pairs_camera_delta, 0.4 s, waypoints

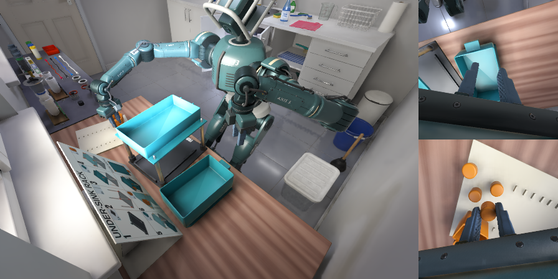R -481 -86 1015, 1 70 72, -38 67 -64, 25. L 98 -7 658, 1 70 72, 27 69 -68, 33. Base. Camera 742, 0 -70 -71

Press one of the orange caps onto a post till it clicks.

R: position x=+113 y=-65 z=-93 rotation rx=+1.1 ry=+5.1 rz=+2.7 grip=-11 | L: position x=+0 y=+0 z=+0 | base forward=+0 left=+0 turn_left=+0.0
